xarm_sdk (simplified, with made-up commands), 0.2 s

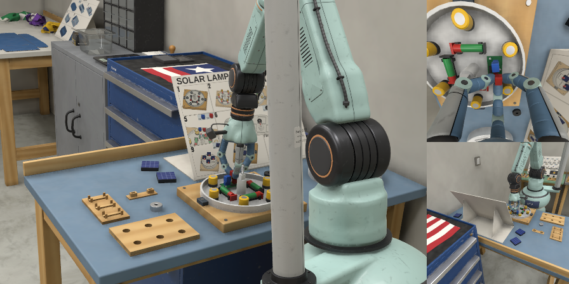R 389 -98 66, 2 6 -100, 80 -60 -2, 7, tips 0 -12 145, 12 8 145, -7 4 145. Base. Camera -664 842 655, 73 -60 -34, -62 -78 4
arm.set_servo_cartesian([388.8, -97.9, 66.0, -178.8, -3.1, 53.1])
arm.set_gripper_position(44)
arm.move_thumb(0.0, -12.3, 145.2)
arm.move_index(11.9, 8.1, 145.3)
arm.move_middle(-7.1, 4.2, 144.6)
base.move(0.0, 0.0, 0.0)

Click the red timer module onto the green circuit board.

arm.set_servo_cartesian([387.7, -98.6, 68.5, -178.6, -3.5, 53.6])
arm.set_gripper_position(0)
arm.move_thumb(1.0, -2.1, 139.8)
arm.move_index(-2.6, -1.1, 136.7)
arm.move_middle(5.7, -3.6, 136.4)
base.move(0.1, 0.1, 0.0)
